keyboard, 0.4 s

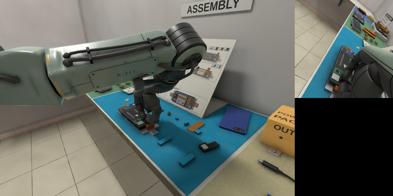R -11 268 403, 0 100 0, -51 0 86, 1, tips 22 42 128, 24 71 131, 8 52 89, -13 49 79. Camera 301, -2 43 90, 100 4 0

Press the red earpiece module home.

> a2 f3 w4 e1 x1 thumb 0 6 1 index 1 -8 0 ring 0 0 1
